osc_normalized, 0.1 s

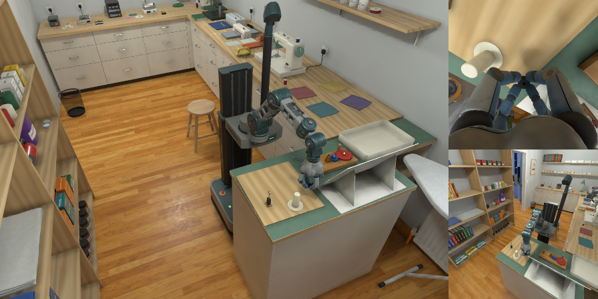R 669 24 968, 5 1 -100, 14 99 2, 20, tips 0 -18 157, 20 0 157, 0 21 158, -19 0 157. Base. Camera 1497 -741 2070, -72 28 -63, 39 92 -3

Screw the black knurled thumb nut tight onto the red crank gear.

[-0.041, 0.094, 0.060, 0.013, -0.085, 0.074, 0.93, 0.000, 0.000, 0.000, 0.000, 0.000, 0.000, 0.000, 0.000, 0.000, 0.000, 0.000, 0.000, 0.000, 0.000, 0.000]
